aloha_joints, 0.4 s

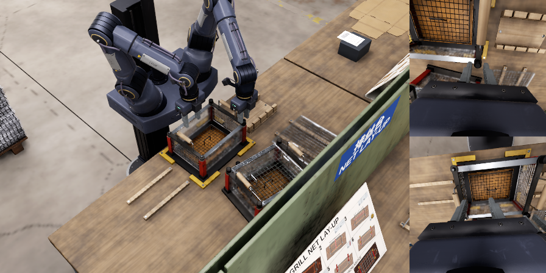R joints -25 10 -8 115 -20 63 29, 361 -159 218, 0 0 -100, 0 100 0, 50. L joints -44 42 -25 90 -2 59 26, 467 22 166, 0 0 -100, -1 100 0, 26. Torso joints 532. Base. Camera 1244 -926 1430, -48 46 -75, 71 70 -4
[-0.774, 0.741, -0.436, 1.569, -0.032, 1.022, 0.448, 0.23, -0.445, 0.181, -0.131, 2.003, -0.348, 1.094, 0.499, 0.46, 0.532, 0.000, 0.000, 0.000]

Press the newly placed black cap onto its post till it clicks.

[-0.774, 0.737, -0.437, 1.563, -0.034, 1.033, 0.447, 0.06, -0.445, 0.181, -0.131, 2.003, -0.348, 1.094, 0.499, 0.46, 0.532, 0.000, 0.000, 0.000]
